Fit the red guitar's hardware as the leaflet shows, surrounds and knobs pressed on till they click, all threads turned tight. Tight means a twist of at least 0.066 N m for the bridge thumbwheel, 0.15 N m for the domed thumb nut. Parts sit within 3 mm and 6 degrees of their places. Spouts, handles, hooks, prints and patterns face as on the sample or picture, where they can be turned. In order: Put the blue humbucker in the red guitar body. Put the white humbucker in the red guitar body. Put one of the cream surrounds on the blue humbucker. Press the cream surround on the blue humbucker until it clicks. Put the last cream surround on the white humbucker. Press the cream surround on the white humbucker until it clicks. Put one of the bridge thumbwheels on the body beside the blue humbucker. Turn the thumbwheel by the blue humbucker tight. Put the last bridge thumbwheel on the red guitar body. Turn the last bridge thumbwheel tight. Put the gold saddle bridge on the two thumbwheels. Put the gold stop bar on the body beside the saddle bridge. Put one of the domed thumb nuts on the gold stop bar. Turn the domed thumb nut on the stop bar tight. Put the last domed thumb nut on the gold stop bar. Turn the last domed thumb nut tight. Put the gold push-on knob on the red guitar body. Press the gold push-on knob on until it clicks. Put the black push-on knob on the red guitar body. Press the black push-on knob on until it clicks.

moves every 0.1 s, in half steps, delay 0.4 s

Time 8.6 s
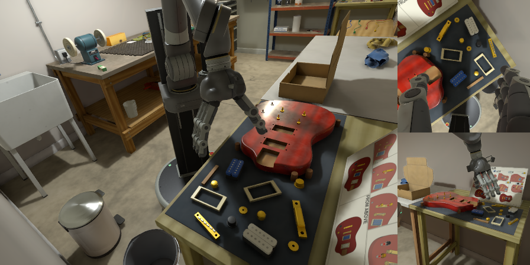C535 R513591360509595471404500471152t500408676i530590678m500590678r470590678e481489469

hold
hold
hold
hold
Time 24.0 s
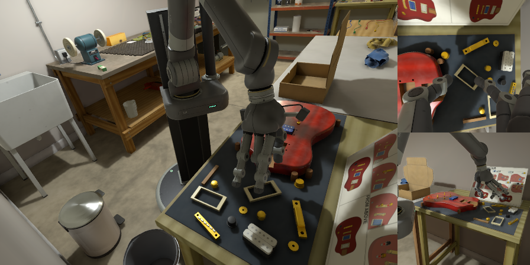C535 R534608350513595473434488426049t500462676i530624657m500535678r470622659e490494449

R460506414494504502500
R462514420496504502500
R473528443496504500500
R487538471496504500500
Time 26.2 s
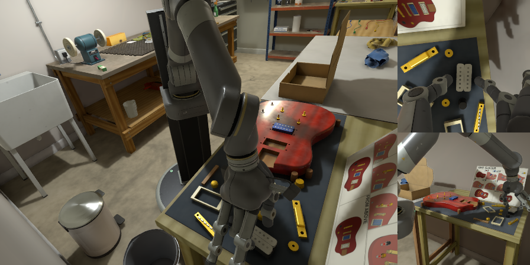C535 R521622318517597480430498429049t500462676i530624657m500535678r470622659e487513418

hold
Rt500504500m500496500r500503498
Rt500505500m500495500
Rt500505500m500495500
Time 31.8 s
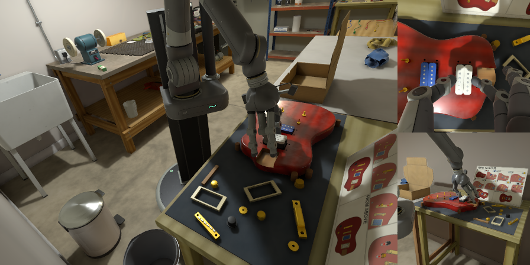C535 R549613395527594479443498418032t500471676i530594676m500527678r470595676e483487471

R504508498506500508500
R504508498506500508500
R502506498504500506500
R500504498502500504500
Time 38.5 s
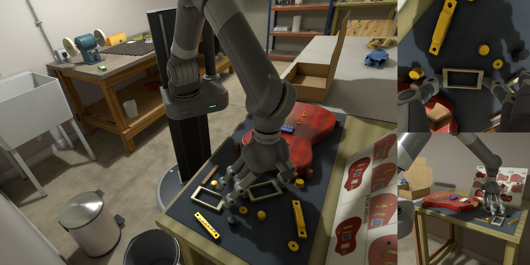C535 R531626353500600500402500478087t500442676i530613666m500552678r470613666e499506431

R498474500498498500500i500492504r500492505
R498450500496492498500i500491504r500494503
R500446504494482496500
R502456506490472494500
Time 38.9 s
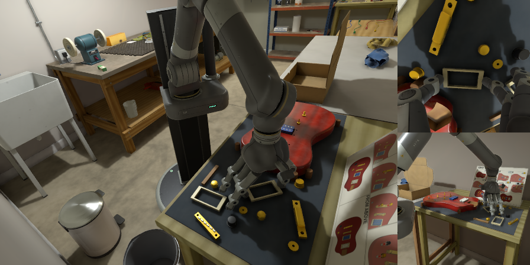C535 R531626353500600500402500478087t500442676i530604672m500552678r470603672e499505431

R506462510488466493500r500498501
R507464516486466495500
R511470523486466495500
R515476529488466497500
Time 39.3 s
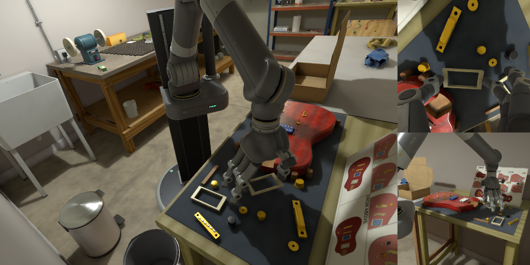C535 R532616354504600495406502465086t500442676i530595675m500552678r470597676e495500437

R516480533490466498500
R516484533490466500500
R518490535490466502500
R518492537490466502500
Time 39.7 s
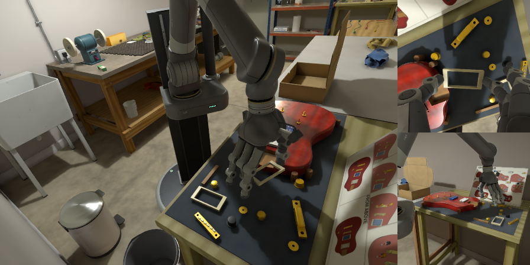C535 R534609358509599487419500441087t500442676i530595676m500553678r470595676e490495447

R520494537490466502500
R518496537490466502500
R520498539492464504500
R520500537492466506500
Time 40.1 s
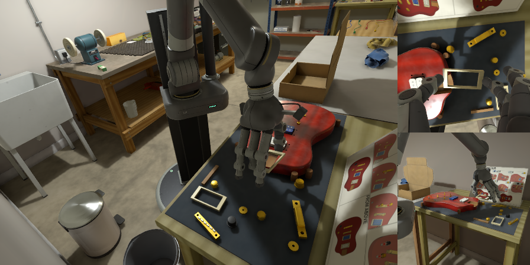C535 R538606366513597482438494422087t500442676i530595676m500553678r470595676e487491455

R520500537492466506500
R520500537494466508500
R520498537496464508500
R520500537496464508500
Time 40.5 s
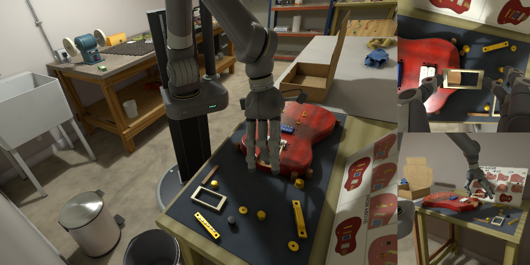C535 R542606373516596479459487410087t500442676i530595676m500553678r470595676e485489461

R520500537496466508500
R522500537498466510500
R520500535498466510500
R520500535500464510500
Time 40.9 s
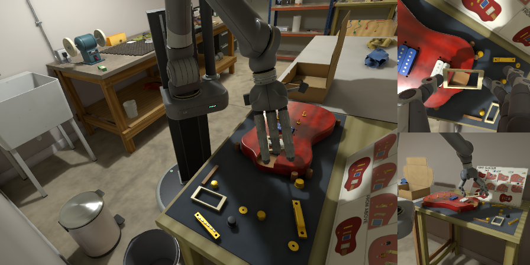C535 R547606383516596478489480403087t500442676i530595676m500553678r470595676e485488465

R520500537502464510500
R520500535502466510500
R520500535502466510500
R520500535504466510500
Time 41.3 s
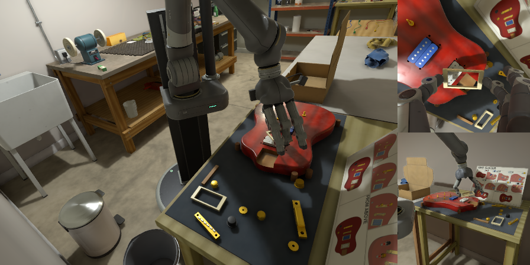C535 R551606390515597480514477404087t500442676i530595676m500553678r470595676e485488468

R520500535505466512500
R520502533505466512500
R520502535508466510500
R520502535508466508500
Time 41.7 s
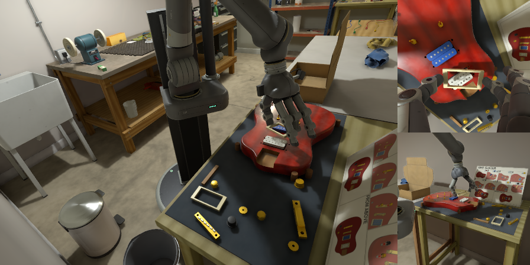C535 R557606399512598485544481412087t500442676i530595676m500553678r470595676e486488468

R519506531510466510500
R519510531510468510500
R515520521510474506500
R507526512508480504500
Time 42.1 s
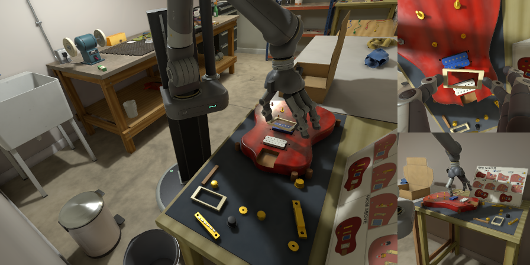C535 R561606407506599492568490427087t500442676i530595676m500553678r470595676e489489465

R502518504504490502500
hold
R500500500500500500500
hold
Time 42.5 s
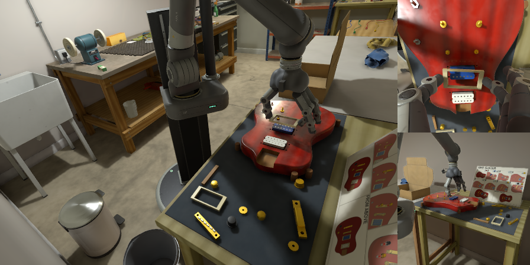C535 R564610412501600499581498441087t500442676i530595676m500553678r470595676e493491460

hold
hold
hold
hold
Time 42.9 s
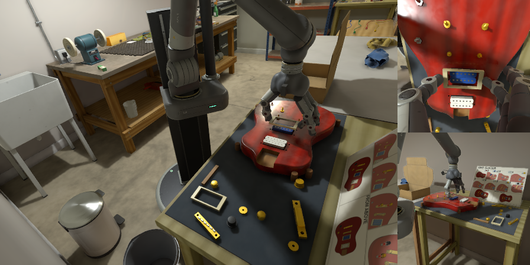C535 R564611412501600500583500444087t500442676i530595676m500553678r470595676e493491459

R498502500
R498504500
R498506498500500502500
R498508498
R498508498
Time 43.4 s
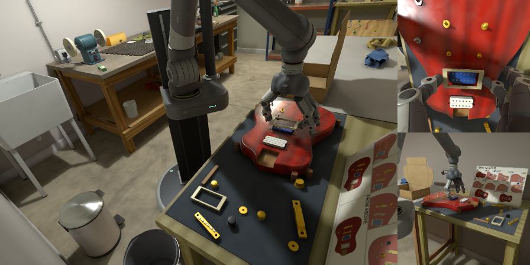C535 R564611412501600500582500443087t500442676i530595676m500553678r470595676e493491459

R498508500
R500508500
R500508500
R500508500
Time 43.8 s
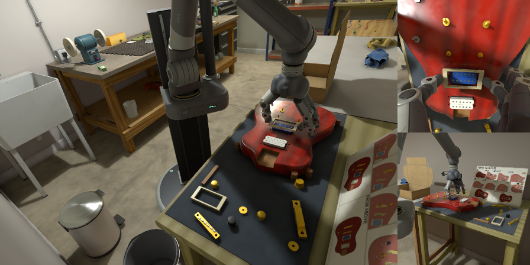C535 R564613412500600500582500443087t500442676i530595676m500553678r470595676e494492458

R500510502
R500508500
hold
R500500500
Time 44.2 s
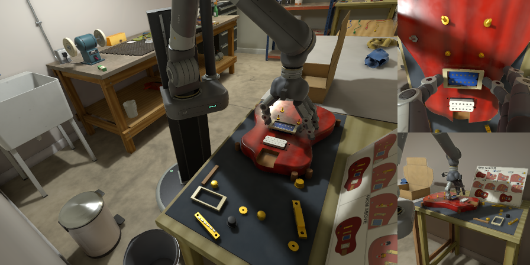C535 R564615412500600500582500443087t500442676i530595676m500553678r470595676e494492457

hold
hold
hold
Rt500507500m500490500
R500498500t500502500m500497500
